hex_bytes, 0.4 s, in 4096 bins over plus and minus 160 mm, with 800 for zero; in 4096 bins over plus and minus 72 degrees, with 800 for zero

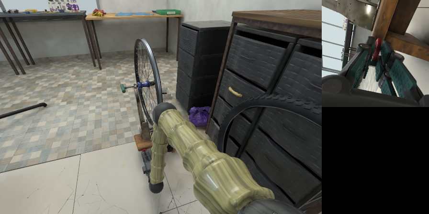R -109 903 673, -35 0 94, 0 100 0, 13. Base. Head -33 36. Camera 1040, 0 59 81, 100 0 0

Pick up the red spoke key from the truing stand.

77B801893800800800FFF800800800800800
